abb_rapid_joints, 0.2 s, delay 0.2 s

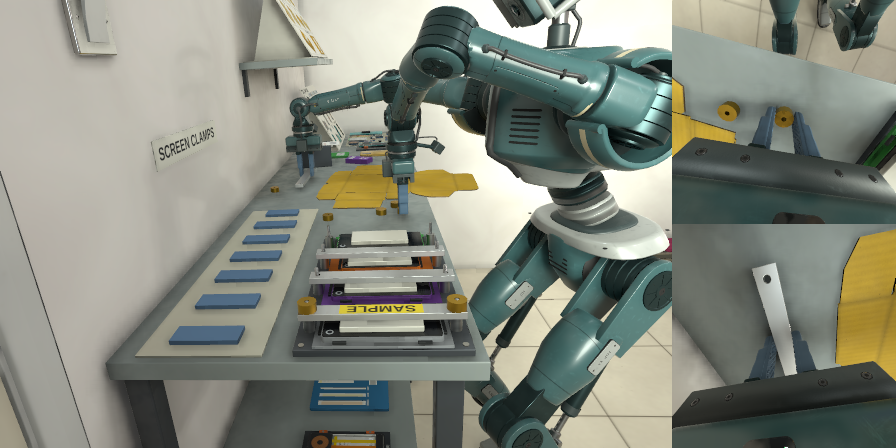R joints 106 70 -120 54 -77 81 91, 445 -627 18, -1 0 -100, -94 33 1, 23. L joints 115 -17 -112 94 -64 61 82, 290 -149 20, -1 -1 -100, 29 96 -2, 25. Torso joints 296. Base. Camera 639 795 343, -18 -92 -34, -97 22 -7
T_ROB_R: MoveAbsJ [105.5,70.0,-120.1,54.0,-76.6,81.1,90.9], vmax, fine, tool0;
T_ROB_R: g_MoveTo 23.5;
T_ROB_L: MoveAbsJ [114.8,-16.7,-111.8,93.7,-64.3,60.7,81.9], vmax, fine, tool0;
T_ROB_L: g_MoveTo 24.8;
Set_torso [296.5];
Set_base [0.0,0.0,0.0];

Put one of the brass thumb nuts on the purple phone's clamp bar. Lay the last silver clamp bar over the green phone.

T_ROB_R: MoveAbsJ [113.1,75.3,-118.1,74.2,-82.9,86.5,106.7], vmax, fine, tool0;
T_ROB_R: g_MoveTo 10.4;
T_ROB_L: MoveAbsJ [121.7,-10.6,-103.2,94.7,-57.9,69.8,78.8], vmax, fine, tool0;
T_ROB_L: g_MoveTo 13.5;
